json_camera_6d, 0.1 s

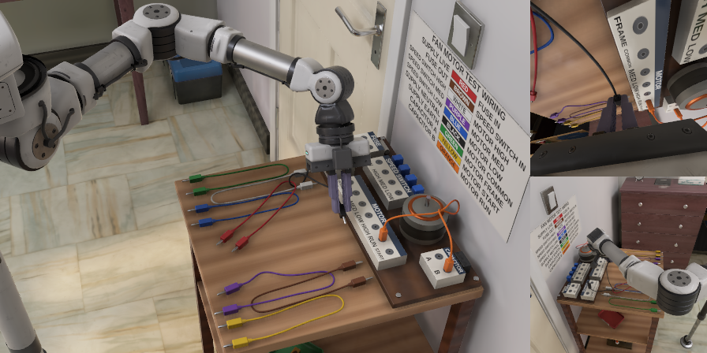R 142 54 1288, 10 97 21, 98 -13 12, 10. Base. Camera 1802, -1 -74 -68
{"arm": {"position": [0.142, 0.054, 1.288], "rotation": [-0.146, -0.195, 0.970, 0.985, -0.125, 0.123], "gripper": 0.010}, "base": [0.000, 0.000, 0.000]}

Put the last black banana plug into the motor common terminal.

{"arm": {"position": [0.151, 0.032, 1.268], "rotation": [0.069, -0.434, 0.898, 0.998, 0.044, -0.055], "gripper": 0.000}, "base": [0.000, 0.000, 0.000]}
